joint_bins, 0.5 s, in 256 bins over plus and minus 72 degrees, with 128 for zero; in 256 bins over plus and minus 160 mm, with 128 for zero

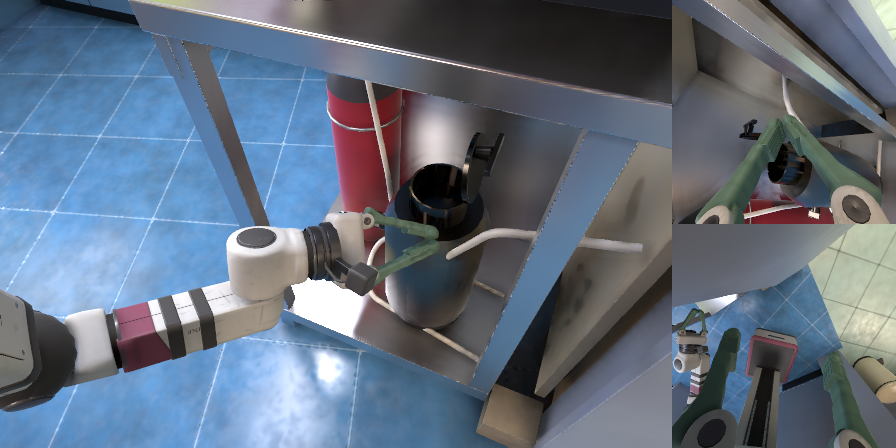R joints 104 3 14 -158 112 -157, 543 25 902, 0 0 -100, 0 -100 0, 100. L joints -17 17 88 -52 12 -156, 437 327 589, 97 -9 -24, -23 -72 -65, 0. Torso joints 519. Camera 264 43 1085, 13 57 -81, 94 -33 -9

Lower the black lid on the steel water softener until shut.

128 128 127 128 128 128 255 152 107 130 153 69 134 2 128
